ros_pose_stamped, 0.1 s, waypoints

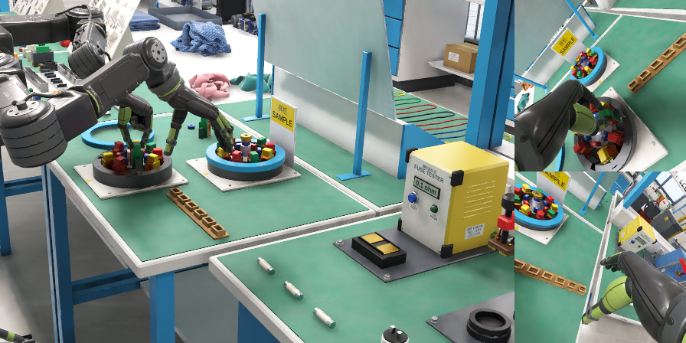R 381 -402 192, 1 1 -100, 99 -16 0, 96, tips 15 -12 123, 21 106 124, 4 106 125, -13 107 122, -28 104 102. L 363 -123 111, 0 1 -100, -98 19 1, 4, tips 15 -33 125, 16 -58 126, 7 -45 63, -10 -43 56, -22 -42 51. Base. Camera -258 -1698 733, 48 79 -38, 86 -51 3
right_pose: {position: {x: 0.3814, y: -0.4017, z: 0.1916}, orientation: {x: -0.760, y: -0.650, z: -0.004, w: 0.000}}
right_gripper: {position: 0.0960}
right_thumb: {thumb_x: 0.0150, thumb_y: -0.0120, thumb_z: 0.1231}
right_index: {index_x: 0.0211, index_y: 0.1056, index_z: 0.1242}
right_middle: {middle_x: 0.0040, middle_y: 0.1062, middle_z: 0.1253}
right_ring: {ring_x: -0.0125, ring_y: 0.1067, ring_z: 0.1216}
right_little: {little_x: -0.0282, little_y: 0.1044, little_z: 0.1022}
left_pose: {position: {x: 0.3634, y: -0.1232, z: 0.1114}, orientation: {x: -0.636, y: 0.771, z: 0.003, w: 0.000}}
left_gripper: {position: 0.0040}
left_thumb: {thumb_x: 0.0155, thumb_y: -0.0326, thumb_z: 0.1246}
left_index: {index_x: 0.0157, index_y: -0.0585, index_z: 0.1259}
left_middle: {middle_x: 0.0068, middle_y: -0.0448, middle_z: 0.0632}
left_ring: {ring_x: -0.0099, ring_y: -0.0428, ring_z: 0.0557}
left_little: {little_x: -0.0218, little_y: -0.0416, little_z: 0.0509}
base: {forward: 0.0000, left: 0.0000, turn_left: 0.000}

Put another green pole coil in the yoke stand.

right_pose: {position: {x: 0.3813, y: -0.4012, z: 0.1920}, orientation: {x: -0.758, y: -0.653, z: -0.003, w: -0.001}}
left_pose: {position: {x: 0.3647, y: -0.1220, z: 0.1064}, orientation: {x: -0.636, y: 0.771, z: 0.003, w: 0.000}}
left_gripper: {position: 0.0000}
left_thumb: {thumb_x: 0.0167, thumb_y: -0.0451, thumb_z: 0.1210}
left_index: {index_x: 0.0177, index_y: -0.0464, index_z: 0.1218}
left_middle: {middle_x: 0.0067, middle_y: -0.0437, middle_z: 0.0643}
left_ring: {ring_x: -0.0100, ring_y: -0.0430, ring_z: 0.0554}
left_little: {little_x: -0.0211, little_y: -0.0409, little_z: 0.0510}
base: {forward: 0.0000, left: -0.0002, turn_left: 0.000}
